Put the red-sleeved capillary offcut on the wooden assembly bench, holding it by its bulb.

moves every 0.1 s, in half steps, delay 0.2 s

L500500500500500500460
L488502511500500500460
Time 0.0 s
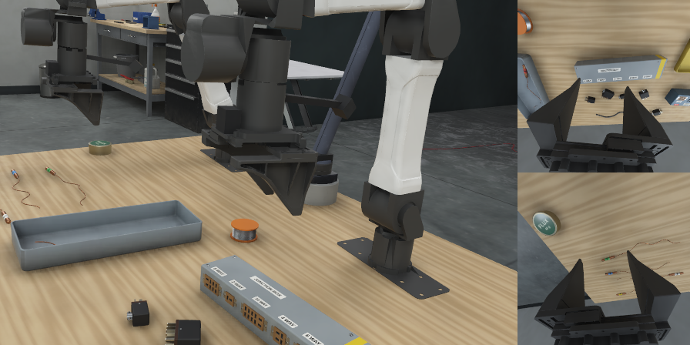C518 R412568530500600500549499413075 L510560409500600500550500413075

L470504526500502500460
L448508547502504499500
L427512567502504499500
L414516579500504500500
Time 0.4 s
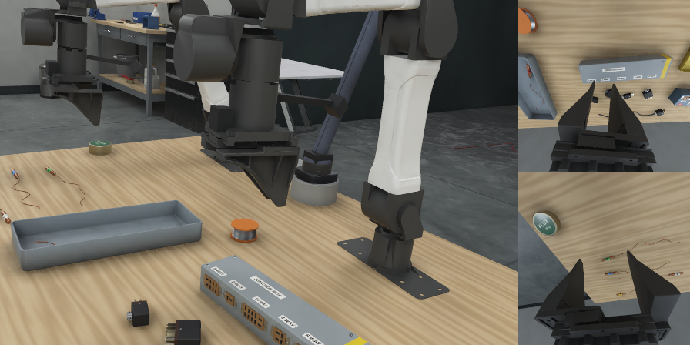C518 R412568530500600500549499413075 L504561415501600501548500412029

L410518584500504500500
L409522587502504499500
L409524587500504497500
L411530585500504497500
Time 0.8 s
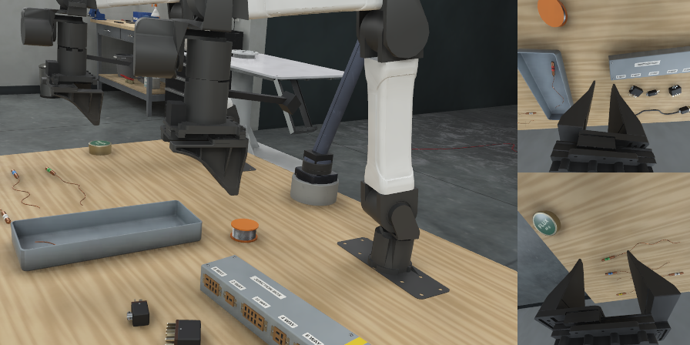C518 R412568530500600500549499413075 L489564428501600501546500411029

L411540585502504499500
L420548577502504499500
L432554566500504500500
L449550549
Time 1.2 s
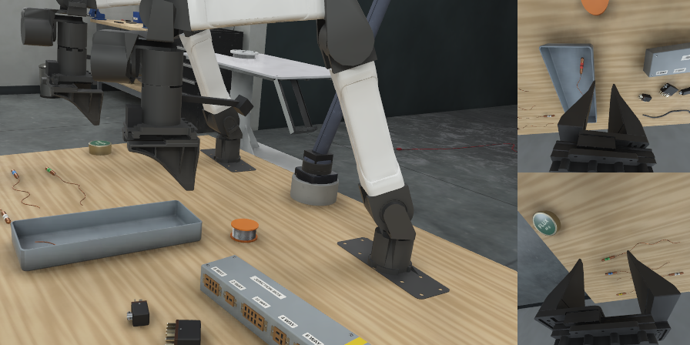C518 R412568530500600500549499413075 L473571444502600501544500410029

L464542535502502499500
L478528521
hold
hold
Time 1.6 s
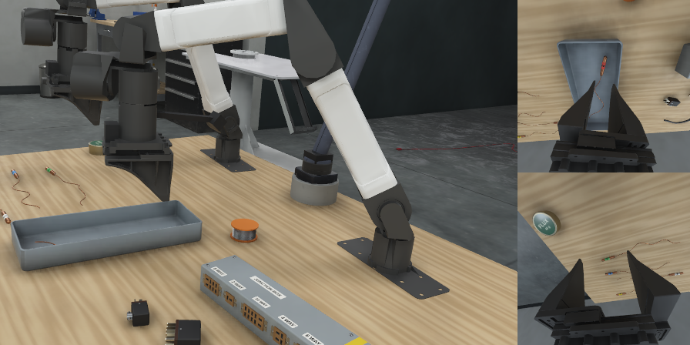C518 R412568530500600500549499413075 L465579451503600502542500409029

hold
L500520500
L502538499
L503552498
L502554496501502502500
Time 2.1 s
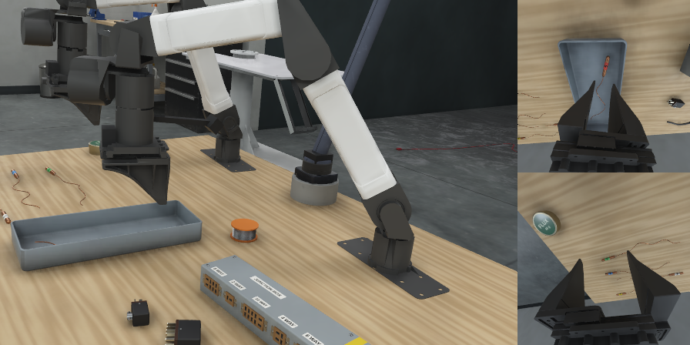C518 R412568530500600500549499413075 L465582451503600502542500409029

L500550497
L500544497
L500534500
L500524500502500499500
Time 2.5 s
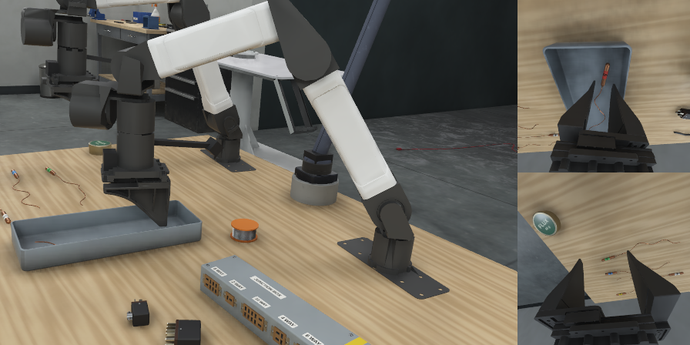C518 R412568530500600500549499413075 L465591450502600502541501409029

hold
L498506501
hold
hold
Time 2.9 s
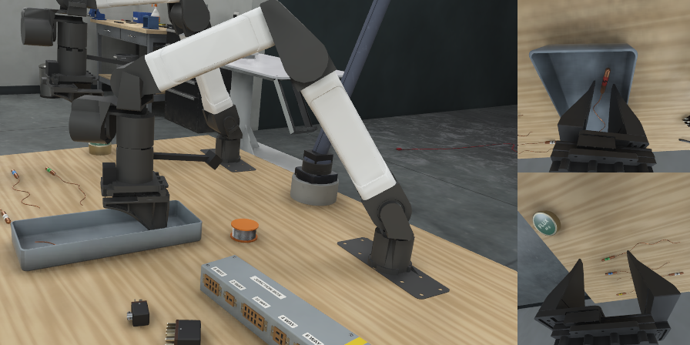C518 R412568530500600500549499413075 L465595450502600502542501409029

L500500500500500500479
hold
hold
hold
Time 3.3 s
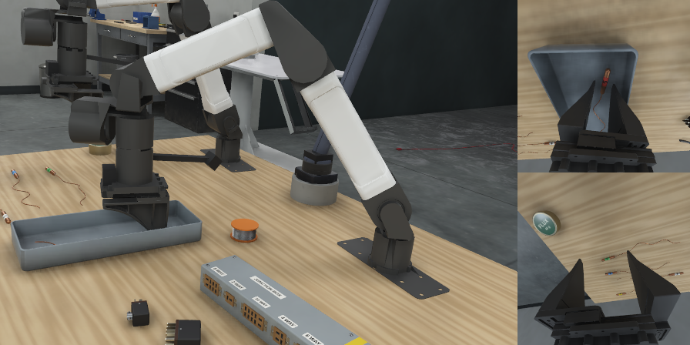C518 R412568530500600500549499413075 L465595450503600502542501409016

L500498500501500502497
L500488500
L500474500
L500452500
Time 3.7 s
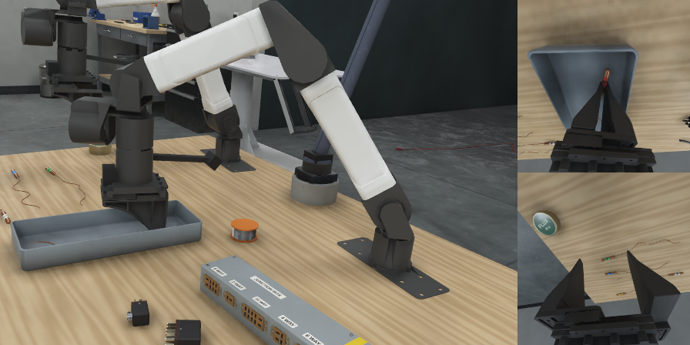C518 R412568530500600500549499413075 L465595450502600502542501409007

L501436502
L504426499
L507424495
L507434490
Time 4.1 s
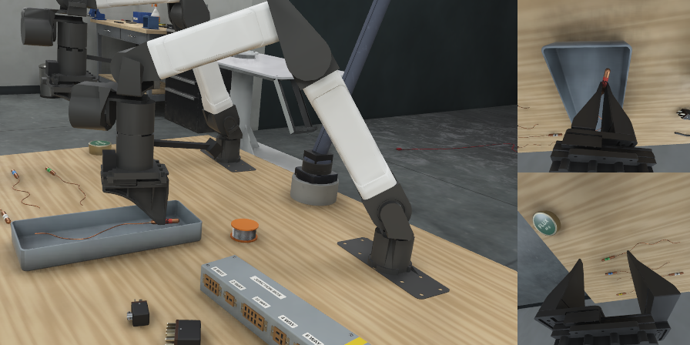C518 R412568530500600500549499413075 L465586450502600502542501409007

L510450486
L506472488
L504486495
hold
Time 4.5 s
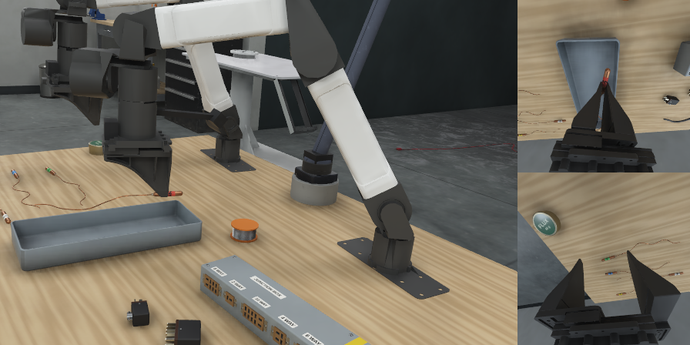C518 R412568530500600500549499413075 L467575448502600502542501409007

hold
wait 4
L510498483500492500500
L521500461500482500500
L536504437502476499500
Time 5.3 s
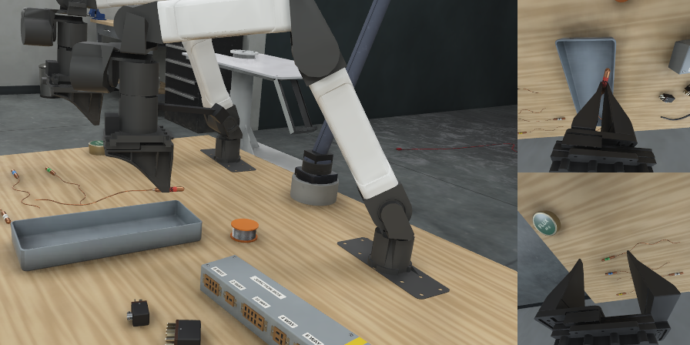C518 R412568530500600500549499413075 L467574447502600502543501410007

L544512424500476500500
L541536429500476500500
L531562446500476500500
L518576470500480500500
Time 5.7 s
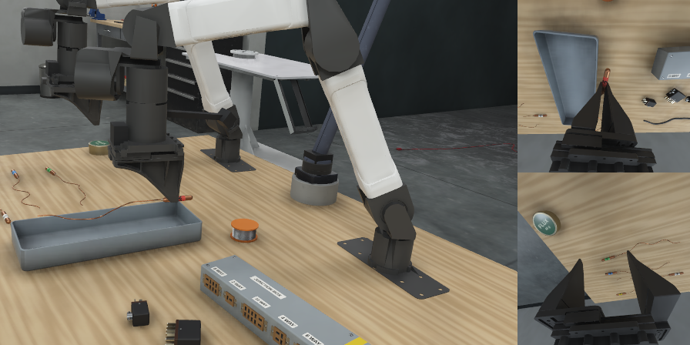C518 R412568531500600500549499413075 L474576436502600503555501416007

L509578489500488500500
L503568498500494500500
L502556499
L500540500
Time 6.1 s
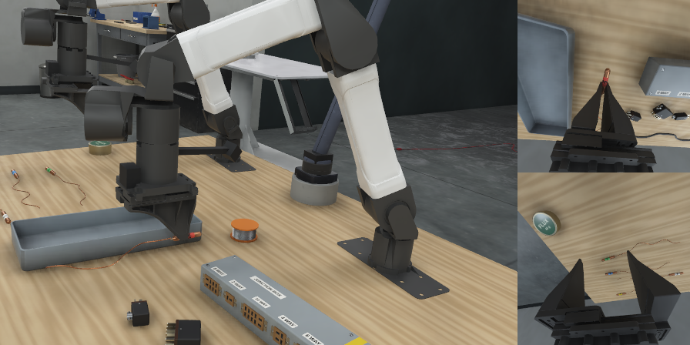C518 R412568530500600500549499413075 L477589431502600503564501423007

L500528500
L500516500
hold
hold
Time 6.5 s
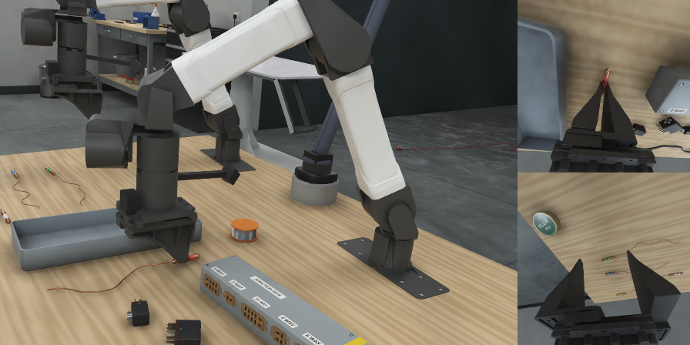C518 R412568530500600500549499413075 L477596430502600503564501423007

L500504500500500500533
hold
hold
hold
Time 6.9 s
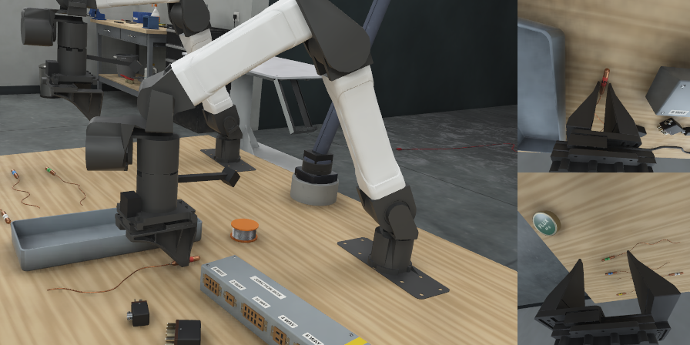C518 R412568530500600500549499413075 L478596429504600500563497422037

L487496516
L487478516
L490448514
L499418508
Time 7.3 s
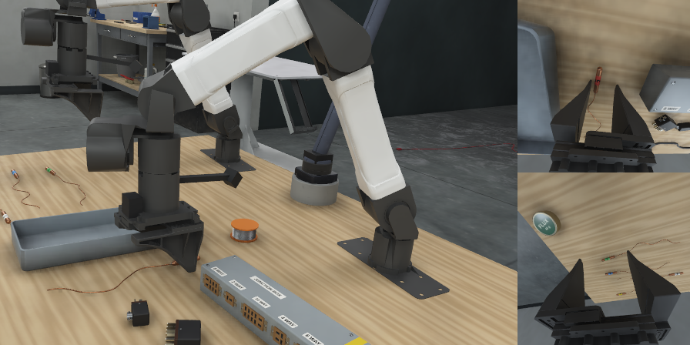C518 R412568530500600500549499413075 L478594430503600501563499423040

L513406508
L529408509
L537422511
L537440511503498500500
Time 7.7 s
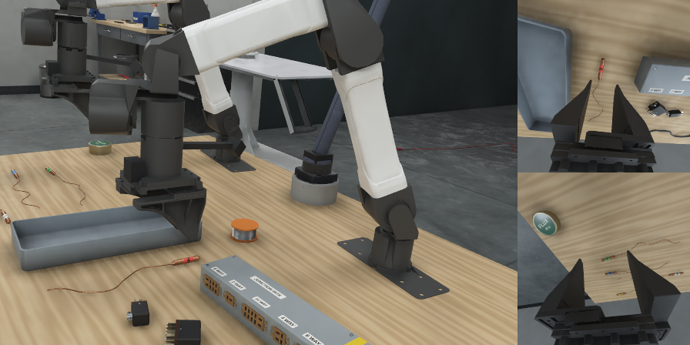C518 R412568530500600500549499413075 L480579430502600502563500423040

L529460509
hold
hold
L501498502
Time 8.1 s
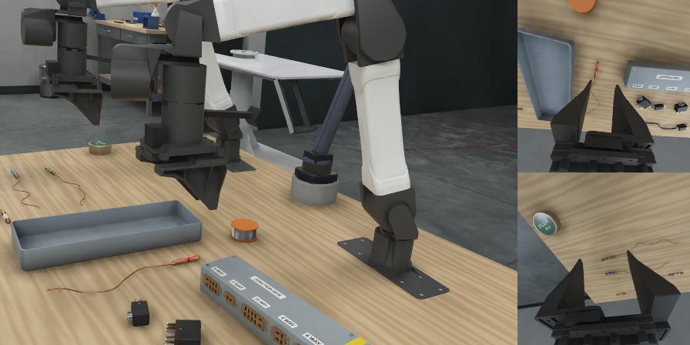C518 R412568530500600500549499413075 L485571431502600502564501423040

hold
hold
hold
hold
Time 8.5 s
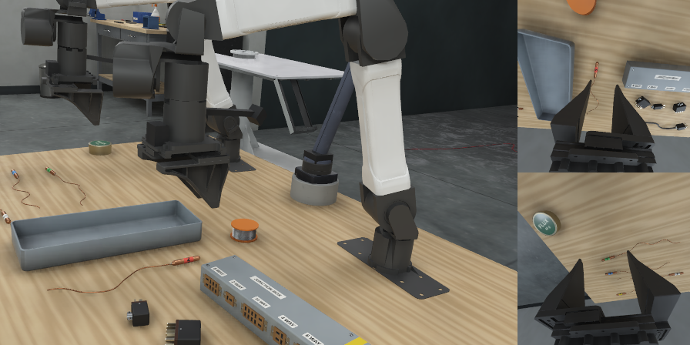C518 R412568530500600500549499413075 L485571431502600502564501423040

hold
hold
hold
hold
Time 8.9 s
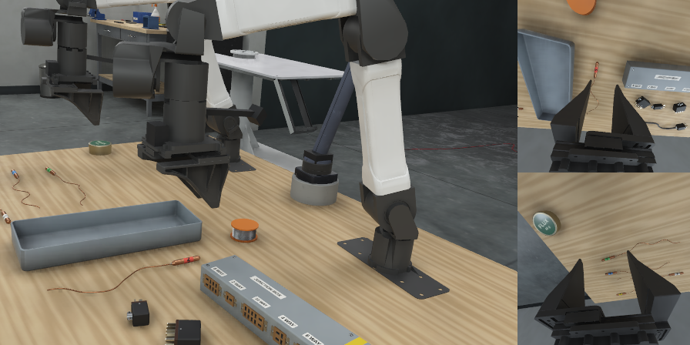C518 R412568530500600500549499413075 L485571431502600502564501423040

done
